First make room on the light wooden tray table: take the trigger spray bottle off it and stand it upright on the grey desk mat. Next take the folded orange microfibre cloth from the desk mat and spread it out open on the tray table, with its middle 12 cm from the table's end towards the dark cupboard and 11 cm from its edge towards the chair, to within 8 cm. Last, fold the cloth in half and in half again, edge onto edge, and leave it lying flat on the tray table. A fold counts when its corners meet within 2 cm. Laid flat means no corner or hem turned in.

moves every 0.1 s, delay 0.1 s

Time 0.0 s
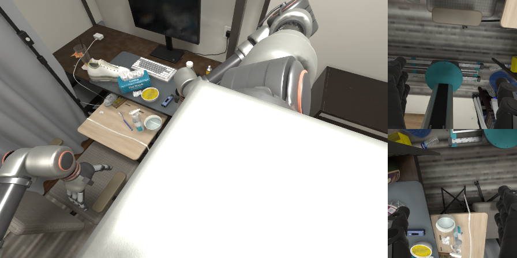C557 R496665370500600500457500410126t500425645i523574647m500574647r477574647e569562378 L413662295500600500543500590126t500576645i523426647m500426647r477426647e403601212 E436558

hold
R508504493498500498500
R537517469492500489500
R582528433483501477500
R622523401475501466500
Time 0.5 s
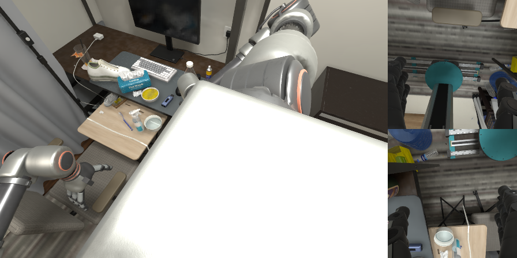C557 R508670361511599492456498410126t500425645i523574647m500574647r477574647e569562378 L413662295500600500543500590126t500576645i523426647m500426647r477426647e403601212 E436558

R639501389471501460500
R624479401473501463500
R583473433481501474500
R537483470491501487500
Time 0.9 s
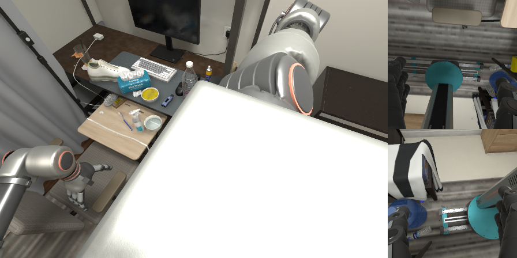C557 R562668318557571459451489414126t500425645i523574647m500574647r477574647e573562376 L413662295500600500543500590126t500576645i523426647m500426647r477426647e403601212 E436558

R510494493497500495500
hold
hold
L495493493501496499500t500498500i500502500m500502500r500502500
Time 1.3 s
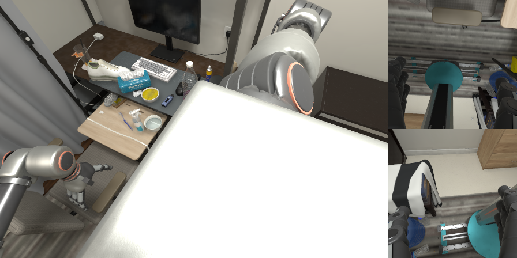C557 R568665314562565455450488414126t500425645i523574647m500574647r477574647e574561375 L413662295500600500543500590126t500576645i523426647m500426647r477426647e403601212 E436558

L488485485501491497500t500493500i500507500m500507500r500507500
L480477476502486495500t500488500i500512500m500512500r500512500
L474471469503481494500t500489500i500511500m500511500r500511500
L470467464503478493500t500490500i500511500m500511500r500511500
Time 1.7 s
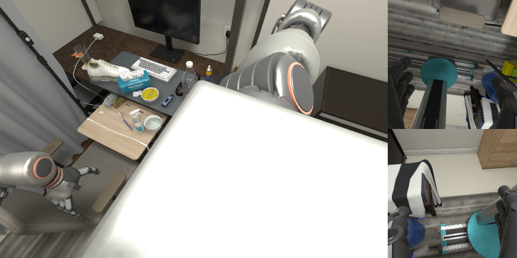C557 R567665314562565455450488414126t500425645i523574647m500574647r477574647e574562375 L407655287505600503528496596114t500567645i523435647m500435647r477435647e399600205 E436558

L468464461503477492500t500493500i500511500m500511500r500511500
L468462461503476492500t500494500i500511500m500511500r500511500e489494455
L468462460503476492500t500494500i500511500m500511500r500511500e492494457
L468462460503476492500t500493500i500504500m500504500r500504500
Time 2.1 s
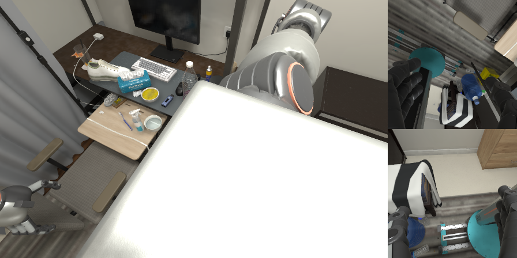C557 R567665314562565455450488414126t500425645i523574647m500574647r477574647e574562375 L394639271514598512492489599093t500559646i523448647m500448647r477448647e393598185 E436558

L467462461503476492500t500492499i500504500m500504500r500504500
L467463461503476492500t500491499i500503500m500503500r500503500
L468463460503476492500t500499500
L468462460503476492500t500489500i500509499m500509499r500509499
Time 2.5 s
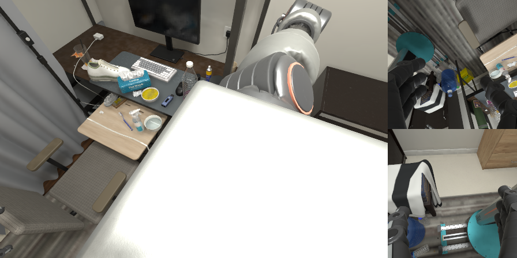C557 R567665314562565455450488414126t500425645i523574647m500574647r477574647e574561375 L380622254519595523456487589080t500551645i523453647m500453647r477453647e391593166 E436558

L468462461503476492500t500498500i500501500m500501500r500501500
L468463461503476492500t500493500i500503500m500503500r500503500e499477464
L468463461503477492500t500500499i500497500m500497500r500497500e500475465
L468462461503477493500e502479470
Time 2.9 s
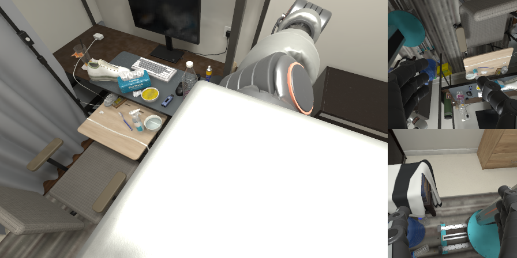C557 R567665314562565455450488414126t500425645i523574647m500574647r477574647e574562375 L366605236519592535426490566071t500546645i523457647m500457647r477457647e391585150 E436558

L470463461503476493500t500501500
L473466465503478493500t500501500
L475470469502481494500i500499500m500499500r500499500
L481478477502486496500
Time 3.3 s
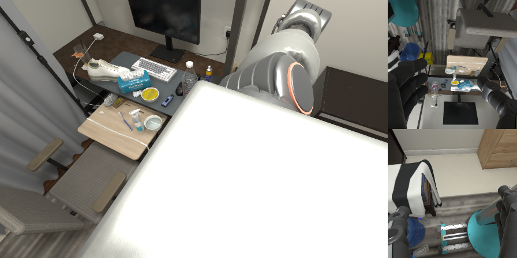C557 R567665314562565455450488414126t500425645i523574647m500574647r477574647e574562375 L354590220515588545407497537074t500547645i523455646m500455646r477455646e392577138 E436558

L487485485501491497500
L494493493500495498500
L498498498
hold
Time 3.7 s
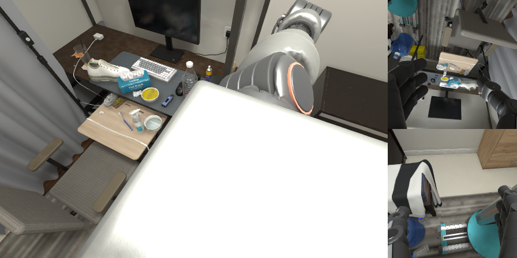C557 R567665314562565455450488414126t500425645i523574647m500574647r477574647e574562375 L349584215513587548403500525074t500547645i523455646m500455646r477455646e393573135 E436558

hold
B500499499
B500495493
B500485482
B500474468
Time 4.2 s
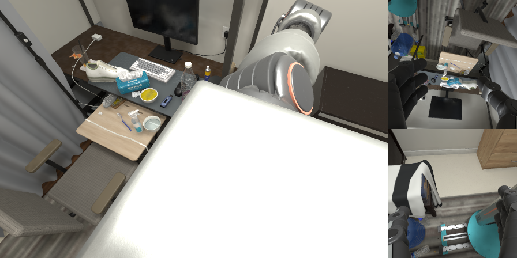C557 R568665314562565455450489414126t500425645i523574647m500574647r477574647e573562376 L349584215513587548403500525074t500547645i523455646m500455646r477455646e393573134 E436558

B501463455
B503455445
B505447437
B507442430
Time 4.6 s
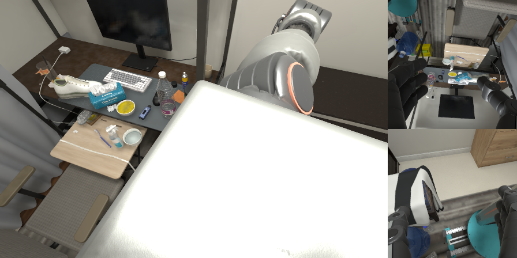C557 R567665314562565455450488414126t500425645i523574647m500574647r477574647e570562374 L349584215513587548403500526074t500547645i523455646m500455646r477455646e394573129 E436558

B511440426
B515440425
B518442427
B520446430
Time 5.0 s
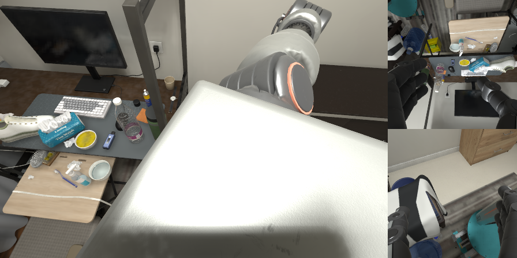C557 R567665314562565455450488414126t500425645i523574647m500574647r477574647e570562373 L349584215513587548403500526074t500547645i523455646m500455646r477455646e395573128 E436558

B521452436
B520460445
B517468455
B514477466
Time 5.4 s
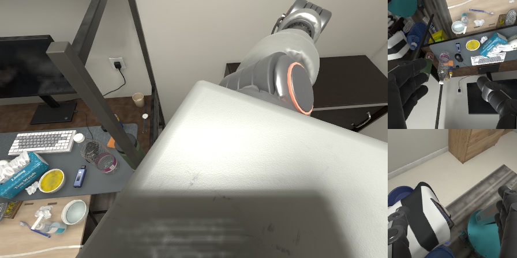C557 R567665313562565455450488414126t500425645i523574647m500574647r477574647e572561373 L349584214513587547403501526074t500547645i523455646m500455646r477455646e394573129 E436558

B508488479
hold
L500500495
hold
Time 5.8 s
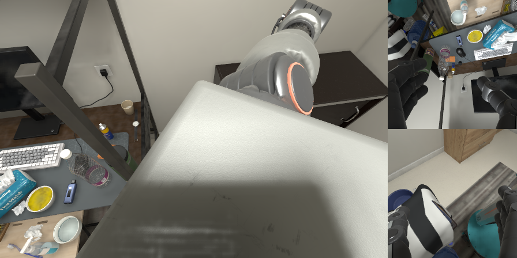C557 R567665313562565455450488414126t500425645i523574647m500574647r477574647e574562374 L349584214513587547403500526074t500547645i523455646m500455646r477455646e393573134 E436558

hold
hold
hold
hold
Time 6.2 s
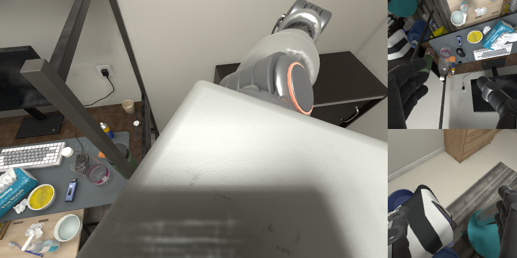C557 R567665314562565455450488414126t500425645i523574647m500574647r477574647e574562375 L349584214513587548403500526074t500547645i523455646m500455646r477455646e393573135 E436558

hold
hold
hold
hold
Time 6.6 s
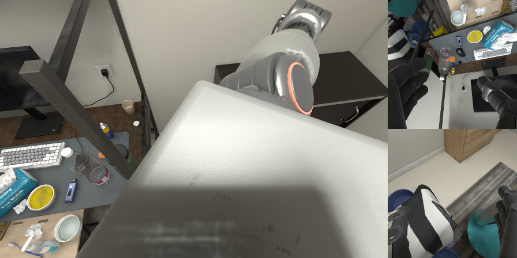C557 R567665314562565455450488414126t500425645i523574647m500574647r477574647e574562376 L349584215513587548403500526074t500547645i523455646m500455646r477455646e392573135 E436558

R500503501 L500502502
R500506501e500505500 L500505501e500505500
R500509500e499508501 L500509500e500510500
R500511499e498512501 L500513499e500513500
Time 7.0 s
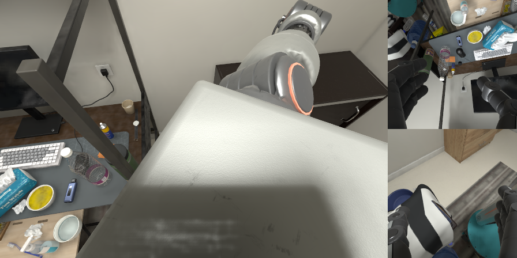C557 R567666314562565455450488414126t500425645i523574647m500574647r477574647e574562374 L349584214513587548403500526074t500547645i523455646m500455646r477455646e393573134 E436558

R500515499e499515501 L500516499e500516500
R500519500e500518500 L500519500e500519500
R500522501e502522498 L500521501e500520500
R500524501e505525496 L501524501e501521499
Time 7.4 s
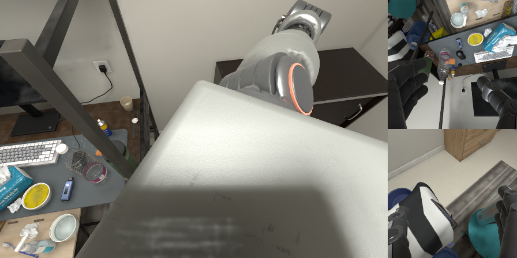C557 R567666314562565455450488414126t500425645i523574647m500574647r477574647e574561375 L349585215513587548403500526074t500547645i523455646m500455646r477455646e393573135 E436558

R501523500e503524497 L501523500e501521499
R500520499e500520500 L500520499e500520500
R500519500e499518501 L500519499e500519500
R500519500e500519500 L500520500e500519500
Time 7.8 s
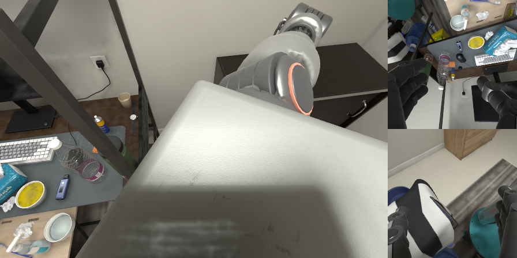C557 R567667314562565455450488414126t500425645i523574647m500574647r477574647e575563374 L349586215513587548403500526074t500547645i523455646m500455646r477455646e393573134 E436558

R500520500e501520500 L500520501e500519500
R500521500e500521500 L500520500e500520500
R500519500e499519501 L500519500e500520500
R499520500e500520500 L500520500e500520500
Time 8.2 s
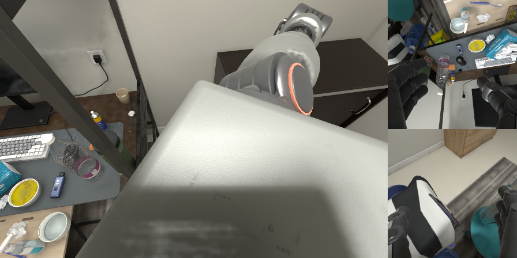C557 R568667314562565455450488414126t500425645i523574647m500574647r477574647e575563374 L349586214513587548403500526074t500547645i523455646m500455646r477455646e393573134 E436558

R500520500e500520500 L500520500e500520500
R500519500e499519501 L500519500e500520501
R500519500e500518501 L500519500e500519500
R500519500e500519500 L500519500e500519500
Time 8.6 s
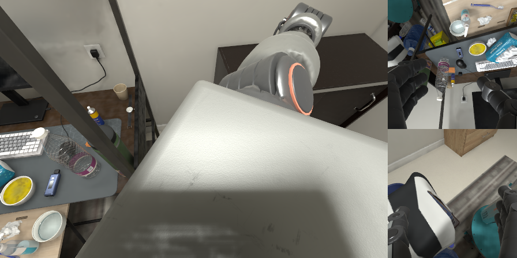C557 R567667314562565455450488414126t500425645i523574647m500574647r477574647e575563374 L349586215513587548403500526074t500547645i523455646m500455646r477455646e393573134 E436558

R500519500e500519500 L500519500e500519500
R500519500e500519500 L500519500e500519500
R500519500e500520500 L500520500e500520500
R500520500e499520501 L500520500e500520500
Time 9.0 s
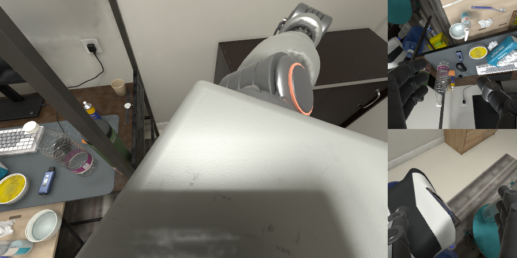C557 R568667314562565455450488414126t500425645i523574647m500574647r477574647e575563374 L349586215513587548403500526074t500547645i523455646m500455646r477455646e393573134 E436558

R500520500e499519501 L500519500e500520500
R500519500e500519500 L500519500e500520500
R500520500e501521499 L500521500e500521500
R500521500e500521500 L500521500e500521500
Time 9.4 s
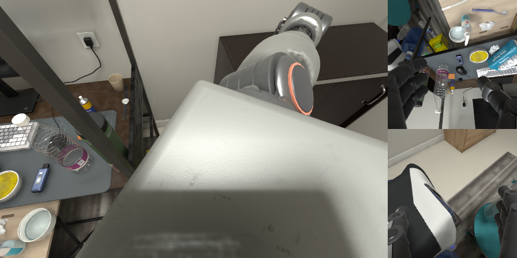C557 R568667314562565455450488414126t500425645i523574647m500574647r477574647e575562374 L349586215513587548403500526074t500547645i523455646m500455646r477455646e393573134 E436558

R500521500e500521500 L500521500e500521500
R500520500e499520501 L500520500e500520500
R500520500e500520500 L500520500e500520500
R500519500e500519500 L500519500e500519500
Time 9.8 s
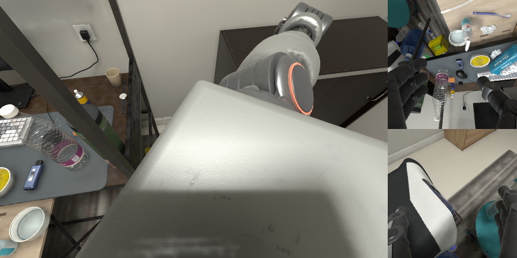C557 R568667314562565455450488414126t500425645i523574647m500574647r477574647e575562374 L349586215513587548403500526074t500547645i523455646m500455646r477455646e393573134 E436558

R500520500e500520500 L500520500e500520500
R500520500e499520501 L500520500e500520500
R500521500e500521500 L500521500e500521500
R500521500e501521499 L500521500e500521500
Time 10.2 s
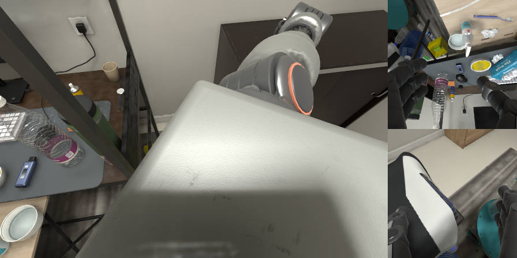C557 R568667314562565455450488414126t500425645i523574647m500574647r477574647e575562374 L349586215513587548403500526074t500547645i523455646m500455646r477455646e393573134 E436558

R500521500e500521500 L500521500e500521500
R500521500e500521500 L500521500e500521500
R500520500e500520500 L500520500e500521500
R500520500e499520501 L500520500e500520500
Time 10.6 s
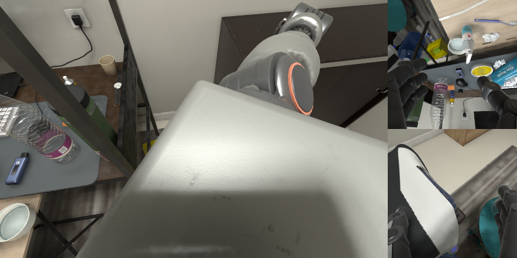C557 R568667314562565455450488414126t500425645i523574647m500574647r477574647e575562374 L349586215513587548403500526074t500547645i523455646m500455646r477455646e393573134 E436558

R500519500e498519501 L500519500e500520500
R500518500e498517502 L500518500e499519501
R500515500e496514504 L500515500e498518501
R500511500e496510503 L500511500e499514501
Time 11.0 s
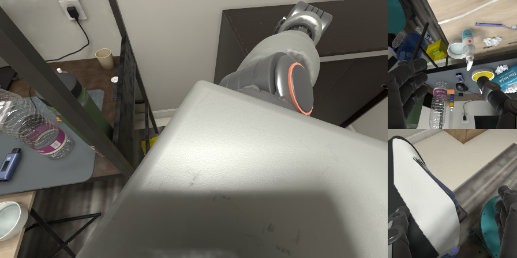C557 R568666314562565455450488414126t500425645i523574647m500574647r477574647e575562374 L349585215513587548403500526074t500547645i523455646m500455646r477455646e393573134 E436558

R500507500e498507501 L500507500e500508501
L500504500e500503500
R500502500
hold
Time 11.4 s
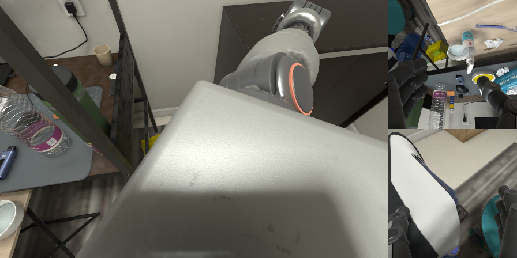C557 R568665314562565455450488414126t500425645i523574647m500574647r477574647e573561375 L349584215513587548403500526074t500547645i523455646m500455646r477455646e393573135 E436558

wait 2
E502500
E515498
E539494
E569490
